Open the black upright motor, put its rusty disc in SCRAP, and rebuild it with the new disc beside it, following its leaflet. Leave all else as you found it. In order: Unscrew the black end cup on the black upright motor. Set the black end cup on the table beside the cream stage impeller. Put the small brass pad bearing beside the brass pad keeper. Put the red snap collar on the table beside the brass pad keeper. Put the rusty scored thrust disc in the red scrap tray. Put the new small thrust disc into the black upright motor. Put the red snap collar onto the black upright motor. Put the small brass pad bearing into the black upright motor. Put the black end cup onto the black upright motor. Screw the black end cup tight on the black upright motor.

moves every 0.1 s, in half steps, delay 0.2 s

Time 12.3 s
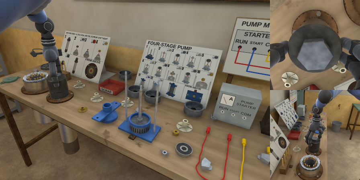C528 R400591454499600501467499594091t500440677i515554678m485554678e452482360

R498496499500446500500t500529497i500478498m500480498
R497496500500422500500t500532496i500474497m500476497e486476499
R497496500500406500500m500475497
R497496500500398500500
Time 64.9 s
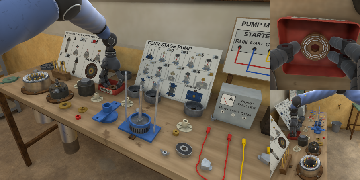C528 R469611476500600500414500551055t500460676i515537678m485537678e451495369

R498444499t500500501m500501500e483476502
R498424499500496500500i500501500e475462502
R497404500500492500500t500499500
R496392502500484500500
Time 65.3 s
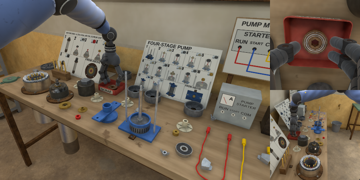C528 R470602476500600500414500551055t500460677i515538678m485538678e448488368

R498386499500476500500
R508386491498472499500
R521390481498472499500
R541412464500472500500e473454485
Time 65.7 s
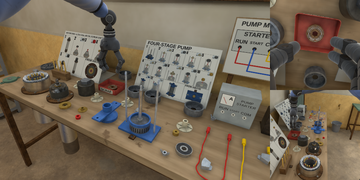C528 R470580476500600500408500539056t500460677i515538678m485538678e441476366

R562436444499472502500
R579466430499472502500e522484464
R583486428498472499500e540500461
R585498425498472499500e544504459
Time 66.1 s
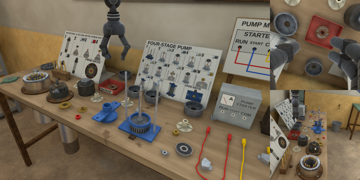C528 R478564469500600500402500521056t500460677i515538678m485538678e438468361

R582498425498472499500e545510462
R582496425500472500500
R582496425500472500500
R584496427498474499500e534514471
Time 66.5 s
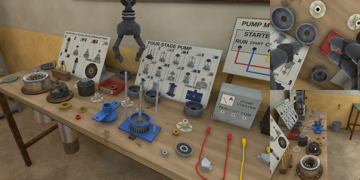C528 R499563452500600500400500498056t500460677i515538678m485538678e450466348

R584496427498474499500e534518474
R584498427498472499500e529516475
R582498425498472499500e529520477
R582496425498472499500e529524480
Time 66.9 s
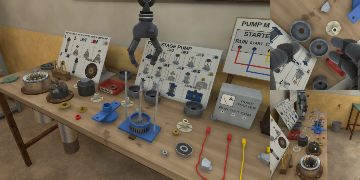C528 R518563437500600500402500478056t500460677i515538678m485538678e457467339

R582496425498472499500e534530481
R575498419498472499500e537530474
R567498413498472499500e538524461
R552496400500472500500e534508440
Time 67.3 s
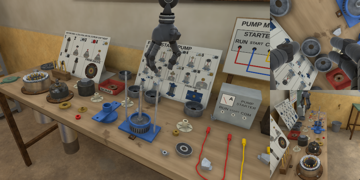C528 R536563422500600500409500459056t500460677i515538678m485538678e464471332

R534494393500472500500e531494422
R515496388498472499500e527486405
R502496388498472499500
R493498386498474499500
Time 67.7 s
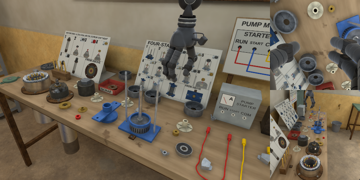C528 R547563401500600500420500441056t500460677i515538678m485538678e471468313

R491500386499474502500
R488512389499472502500
R490528396499472502500
R492558418499472502500
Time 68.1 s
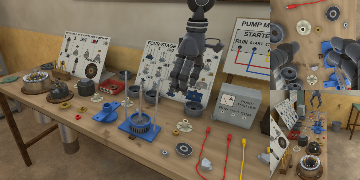C528 R547563377500600500433501426056t500460677i515538678m485538678e474464288

R495586444499472502500e541560438
R495604472499472502500e551580457
R498606490500474500500e554590472
R496590499500478500500e541572488
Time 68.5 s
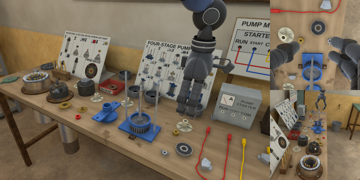C528 R546578362500600500450500414056t500460677i515538678m485538678e481474273

R496568499500484500500e525550498
R494532501501490498500
R496508502
R497496500
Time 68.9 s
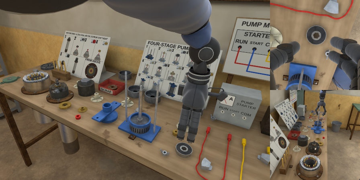C528 R546596361500600500463500407056t500460677i515538678m485538678e486484271

hold
hold
hold
hold
